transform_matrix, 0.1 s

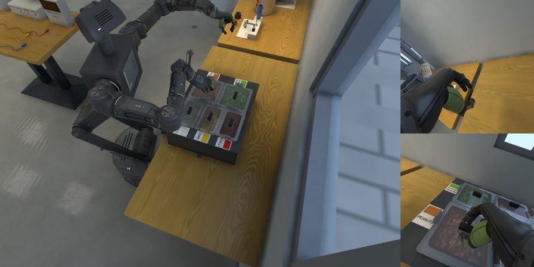R 470 62 146, 11 36 -93, 97 -24 2, 27, tips 14 26 124, 23 67 125, 6 69 125, -10 41 62, -22 40 56. L 564 409 260, 28 -1 -96, -87 -42 -25, 24, tips 15 -27 124, 24 -67 125, 6 -67 125, -10 -41 66, -21 -39 60. Base. Camera 539 -830 1065, -6 54 -84, 99 11 -1
right matrix: 0.215 0.971 0.105 0.470 0.902 -0.239 0.360 0.062 0.375 0.017 -0.927 0.146; gripper: 0.027; thumb: 0.014 0.026 0.124; index: 0.023 0.067 0.125; middle: 0.006 0.069 0.125; ring: -0.010 0.041 0.062; little: -0.022 0.040 0.056
left matrix: 0.399 -0.874 0.277 0.564 -0.908 -0.419 -0.014 0.409 0.128 -0.246 -0.961 0.260; gripper: 0.024; thumb: 0.015 -0.027 0.124; index: 0.024 -0.067 0.125; middle: 0.006 -0.067 0.125; ring: -0.010 -0.041 0.066; little: -0.021 -0.039 0.060
base: 0.000 0.000 0.000

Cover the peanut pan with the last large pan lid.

right matrix: 0.215 0.971 0.106 0.470 0.901 -0.239 0.361 0.062 0.376 0.018 -0.927 0.166; thumb: 0.015 0.026 0.124; index: 0.024 0.067 0.125; middle: 0.006 0.069 0.126; ring: -0.010 0.042 0.064; little: -0.022 0.040 0.058
left thumb: 0.016 -0.028 0.124; index: 0.024 -0.066 0.125; middle: 0.006 -0.066 0.125
